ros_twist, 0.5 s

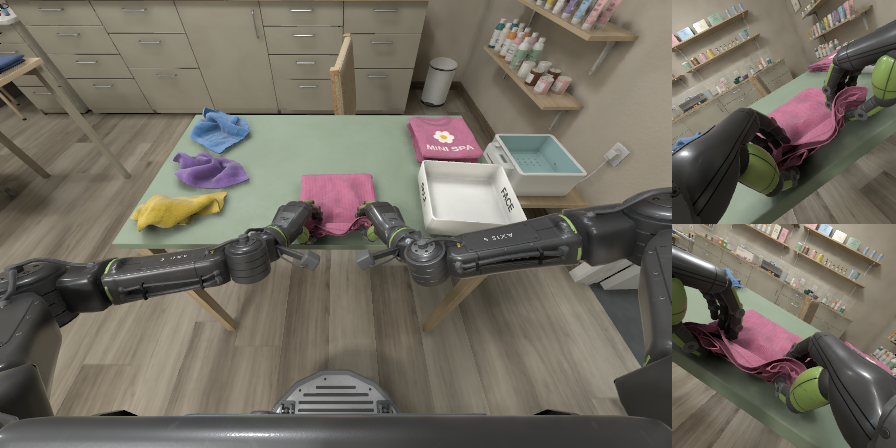R 475 -64 24, 39 30 -87, 88 15 45, 7, tips 17 44 119, 21 64 123, 4 68 123, -12 70 122, -28 72 109. L 474 50 24, 37 -31 -87, -87 20 -44, 33, tips 15 -23 124, 21 -71 125, 4 -73 125, -13 -71 122, -28 -73 109. Base. Head 0 52. Camera 97 0 520, 62 0 -79, 0 -100 0

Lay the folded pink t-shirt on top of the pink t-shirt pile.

right_twist: {linear: {x: -0.002, y: -0.003, z: -0.007}, angular: {x: -0.02, y: 0.12, z: 0.00}}
right_gripper: {position: 0.000}
right_thumb: {thumb_x: -0.001, thumb_y: 0.009, thumb_z: -0.002}
right_index: {index_x: -0.001, index_y: -0.009, index_z: -0.002}
right_middle: {middle_x: 0.000, middle_y: -0.008, middle_z: -0.001}
right_ring: {ring_x: 0.000, ring_y: -0.010, ring_z: 0.000}
right_little: {little_x: 0.000, little_y: -0.010, little_z: 0.000}
left_twist: {linear: {x: 0.000, y: 0.004, z: -0.007}, angular: {x: 0.03, y: 0.10, z: 0.00}}
left_gripper: {position: 0.028}
left_thumb: {thumb_x: -0.002, thumb_y: 0.008, thumb_z: 0.000}
left_index: {index_x: 0.000, index_y: 0.010, index_z: 0.001}
left_middle: {middle_x: 0.000, middle_y: 0.018, middle_z: -0.001}
left_ring: {ring_x: 0.000, ring_y: 0.010, ring_z: 0.000}
left_little: {little_x: 0.000, little_y: 0.011, little_z: 0.000}
cmd_vel: {linear: {x: 0.000, y: 0.000}, angular: {z: 0.000}}
head: {pan: 0.00, tilt: 0.00}
